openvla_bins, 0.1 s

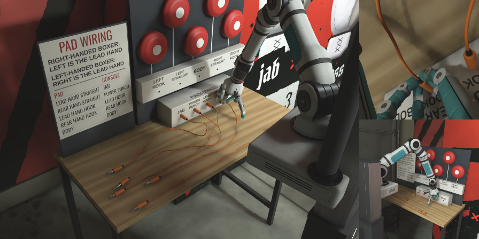R 225 -87 1717, -22 63 75, -60 -69 40, 90, tips 0 -119 127, 9 2 146, 13 15 151, -14 15 152, -10 2 146. Base. Camera 942, 1 -83 -56

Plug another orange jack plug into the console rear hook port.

128 128 128 128 128 128 122 128 128 128 128 128 128 128 128 128 128 128 128 128 128 128 128 128 128
